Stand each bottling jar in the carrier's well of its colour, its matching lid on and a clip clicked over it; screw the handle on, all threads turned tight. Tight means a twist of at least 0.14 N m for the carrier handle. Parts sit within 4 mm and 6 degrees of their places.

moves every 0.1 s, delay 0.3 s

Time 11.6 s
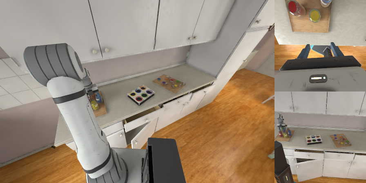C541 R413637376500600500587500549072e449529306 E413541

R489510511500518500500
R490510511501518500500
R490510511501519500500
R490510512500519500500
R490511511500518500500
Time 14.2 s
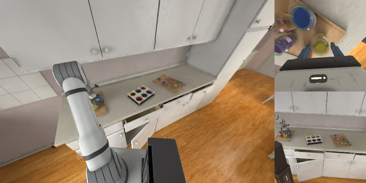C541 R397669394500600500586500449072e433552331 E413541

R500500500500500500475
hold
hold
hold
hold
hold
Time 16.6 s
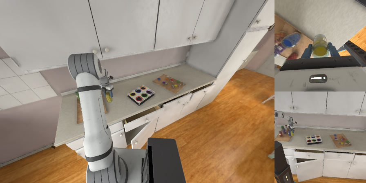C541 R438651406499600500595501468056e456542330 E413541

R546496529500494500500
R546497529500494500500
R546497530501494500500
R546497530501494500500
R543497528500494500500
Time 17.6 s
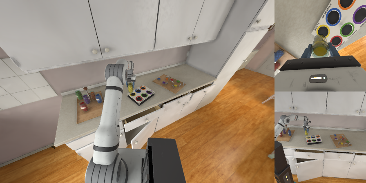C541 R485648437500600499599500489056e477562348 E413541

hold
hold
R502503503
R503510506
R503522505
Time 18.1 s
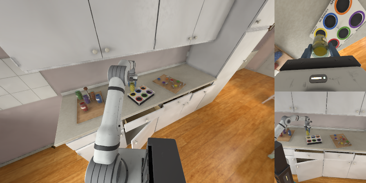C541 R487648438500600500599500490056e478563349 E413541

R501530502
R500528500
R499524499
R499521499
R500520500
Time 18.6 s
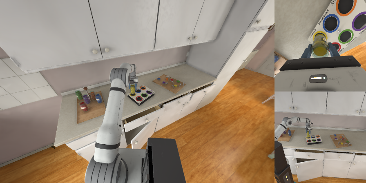C541 R488660440500600500599500489056e479569353 E413541

R500516500
R500511500
R500505499
R500501499
hold
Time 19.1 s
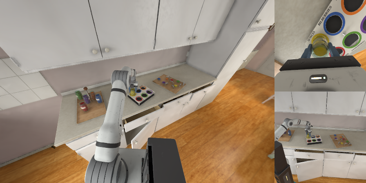C541 R488670440500600500599500489056e479573355 E413541

hold
R500500500499500500514
hold
R500500500500500500500
hold
hold
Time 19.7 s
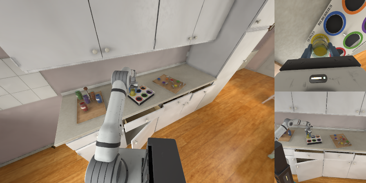C541 R488670440500600500599500489065e479574355 E413541

hold
R500492500
R500481500
R500467500
R498459499500499500500
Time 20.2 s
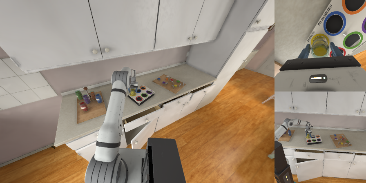C541 R488668440500600500599500489070e479573355 E413541

R488459494500497500500
R476467488500496500500
R464477482500495500500
R456486478499494500503
R453492477499494500500
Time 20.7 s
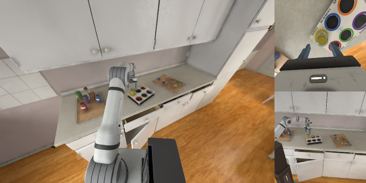C541 R483650437500600500600500493070e476562349 E413541

R452496477500495500500
R451499476500495500500
R451501476500495500500
R452502476500495500500
R452502476500496500500
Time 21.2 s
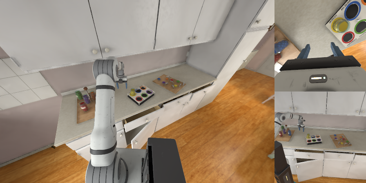C541 R457646425500600500600500503073e464550339 E413541

R451502477499496501500
R451502477499495501500
R451503478500495500500
R451502478500495500500
R450502479500495501500
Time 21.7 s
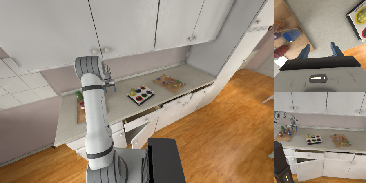C541 R431647411500600500599500512073e452545332 E413541

R450502479500496501500
R450502480500496500500
R449502482500495500500
R449505483500495500500
R451508484499495500500
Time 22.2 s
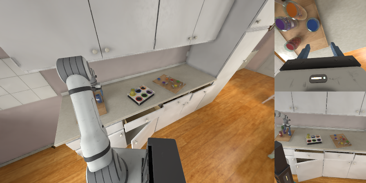C541 R403649400500600500598500521073e439545327 E413541

R454511485499496501500
R460514487500496501500
R472512491
R484508495500498500500
R493503498
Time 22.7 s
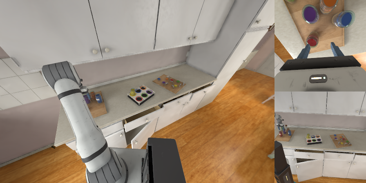C541 R378654391500600500596500529073e426550326 E413541

hold
R500500500
hold
R500501500
R500507500
R501515500
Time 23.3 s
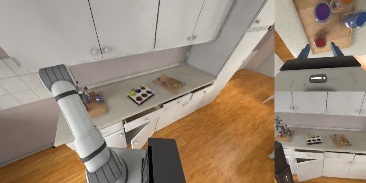C541 R373656390500600500595500531073e423552326 E413541

R501524500
R500528500
R500525500
R500516500
R501507500
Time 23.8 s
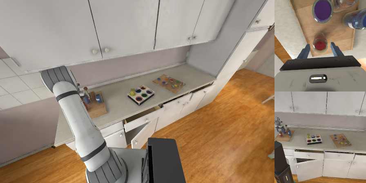C541 R373665390500600500595500531073e421556329 E413541

hold
R500500500
R500500500500500500475
hold
hold
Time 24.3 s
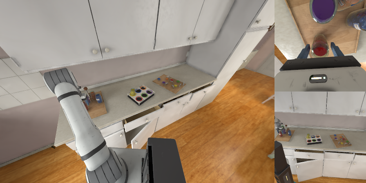C541 R373670390500600500595500531073e420558330 E413541

hold
hold
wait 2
R500499500500500501490
hold
hold
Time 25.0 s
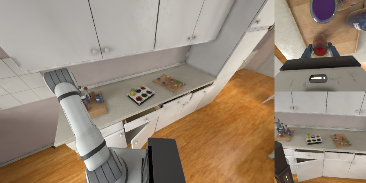C541 R373670390500600500595500531055e420558330 E413541

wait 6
R500490500
R501481500500501500500
R510471499500503500500
R522465499500505500500
R536467498500506500500
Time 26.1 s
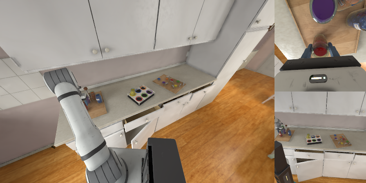C541 R374666390500600500595500530055e422556329 E413541

R546475497500506500500
R551483498500506500500
R553487500500506499500
R554489503500506499500
R553490507500506500500
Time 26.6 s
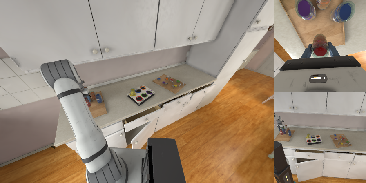C541 R390652389499600500598501521055e435543322 E413541

R553491510500506500500
R553492512500506499500
R553493513500505499500
R552493514500505500500
R552493516500506500500
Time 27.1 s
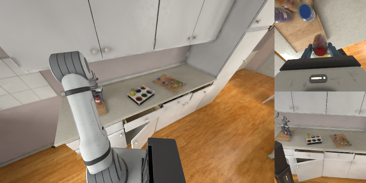C541 R422647393500600500600500509055e450537320 E413541

R551494517500506500500
R551495518500506500500
R551495518500506499500
R551494518500506499500
R551495518500506500500
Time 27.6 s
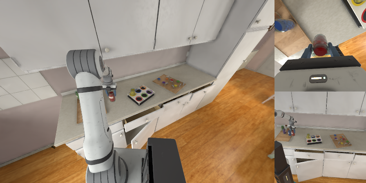C541 R448645401499600500600501499055e462537323 E413541

R551495518500506500500
R551495518500505499500
R550494518500505499500
R550495518500506500500
R547495517501506500500
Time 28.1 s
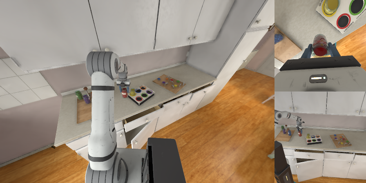C541 R479642412500600500599500487055e474541329 E413541

R542496514501505500500
R530496510
R518497506500502499500
R507498503
R502498501
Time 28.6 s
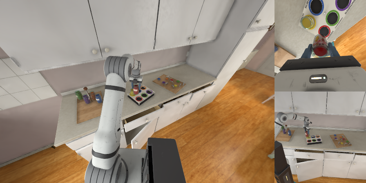C541 R501640420499600500598501479055e484548335 E413541

hold
hold
hold
hold
R500507500
R500518500
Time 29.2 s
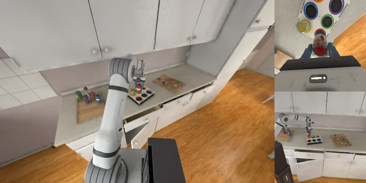C541 R504640421500600500597500477055e485549336 E413541

R501532501
R501541500
R500540500
R499533500
R499527499
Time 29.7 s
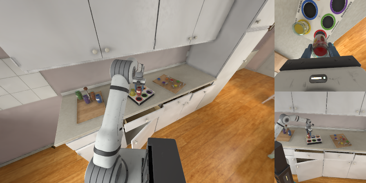C541 R505653422500600500597500477055e486553340 E413541

R500524499
R500519500
R500513500
R500507499
hold
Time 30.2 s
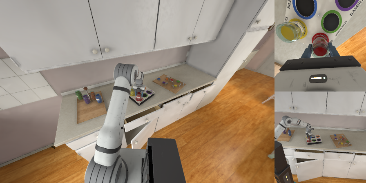C541 R505668421500600500597500477055e487560345 E413541

hold
R500499500500500501515
hold
R500500500500500500500
hold
hold
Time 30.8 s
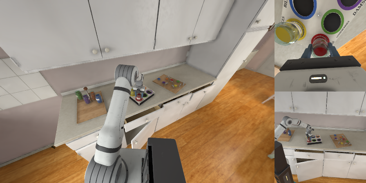C541 R505670422499600500597500477066e488561346 E413541

hold
R500492500
R500482500
R500469500
R498461500500499500500
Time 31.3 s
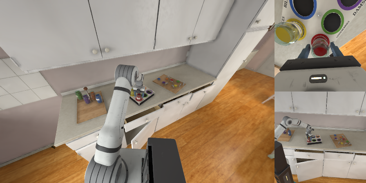C541 R505669421500600500597500477070e488560345 E413541

R490461499501494500500
R479467499502489500500
R465476499502486500500
R454483498502485500503
R449490498502485500500
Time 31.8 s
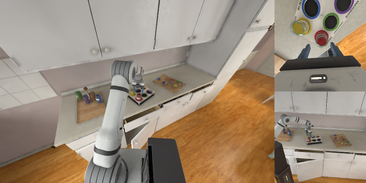C541 R500651421500600502599500486070e484551339 E413541

R449494498502485500500
R449498498502486500500
R448499498502487500500
R447500498503488501500
R448501498502488501500
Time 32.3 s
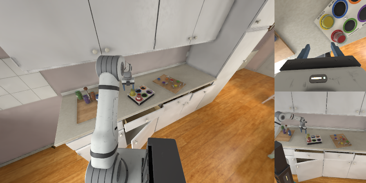C541 R471646420499600506599500516073e472545334 E413541

R448501498502487501500
R448502498502487501500
R448502498502487501500
R448503498502487502500
R448504498502488502500
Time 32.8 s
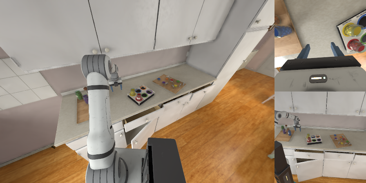C541 R442646419496599510592500539073e460544332 E413541

R448504498502488502500
R448507499502487501500
R450511500502487501500
R455514500501489502500
R462515499501490502500
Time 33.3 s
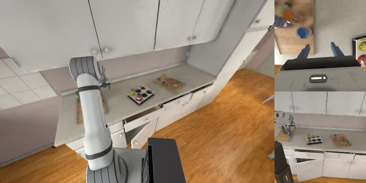C541 R414649418492599512580499560073e447547333 E413541

R473512499501493501500
R483507499501496501500
R493504499
R499501500500499501500
hold
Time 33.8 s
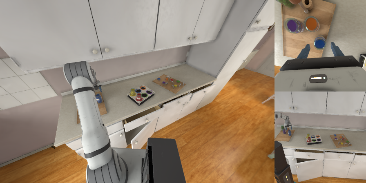C541 R398655417488599512571500570073e439553336 E413541

R500500500500500500500
hold
R500501500
R502506501
R504514501
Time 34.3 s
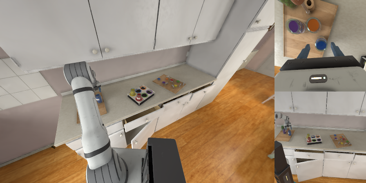C541 R398656417488598512571500571073e439553336 E413541

R503524501
R501529500
R500525500
R500516500
R500507500
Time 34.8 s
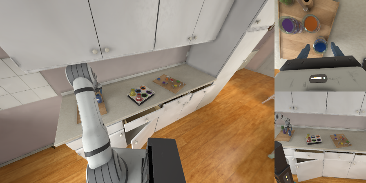C541 R399666417488599512571500571073e438557339 E413541

hold
hold
R500500500500500500474
hold
hold
hold
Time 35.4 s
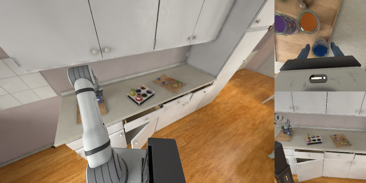C541 R399669418488598512571500571073e437559340 E413541

hold
hold
hold
hold
R500491500
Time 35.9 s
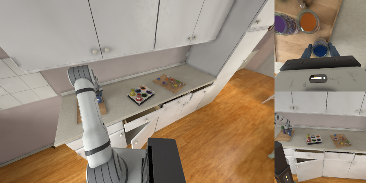C541 R399670418488598512571500571056e437559340 E413541

R502482500500501500500
R511470501500505500500
R523463503500510500500
R536465506500513500500
R545472507500513500500
R550478508500513500500
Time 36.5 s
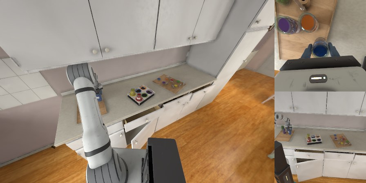C541 R406657419489598513578500563056e441553337 E413541

R552480508500513500500
R552482508500512499500
R552484510500512499500
R552485512500512500500
R552485513500512500500
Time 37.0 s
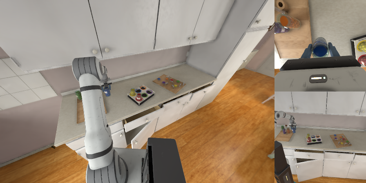C541 R430647423492599515589500545056e454546333 E413541

R552485514500512500500
R551485515500512499500
R550486517500513499500
R550487520501513500500
R550490522501512500500
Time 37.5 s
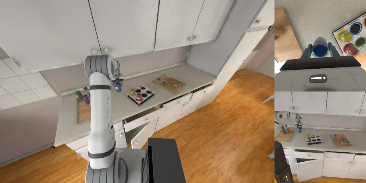C541 R461638431496599516598500521056e466546335 E413541

R549494523500512500500
R548498526500513500500
R546503528500513499500
R542508528500512499500
R535510525501510500500
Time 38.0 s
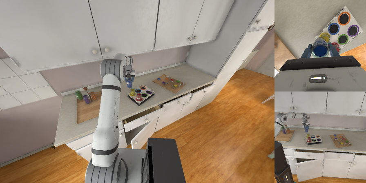C541 R486635443499599517600501499056e477555343 E413541

R525508519501507500500
R515505511501505499500
R506502505
hold
hold
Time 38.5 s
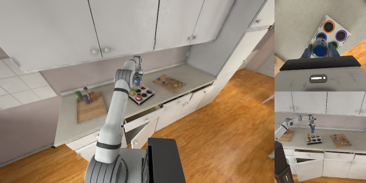C541 R502639454503598517598500483056e485571353 E413541

hold
R499507500
R500517500
R500532500
R500541500
R500540500
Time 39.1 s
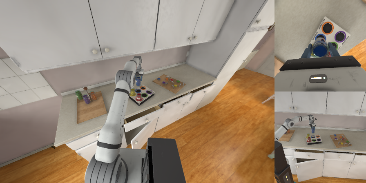C541 R503642455503598517598500482056e485573354 E413541

R500533500
R500527499
R500523499
R500518499
R500513499
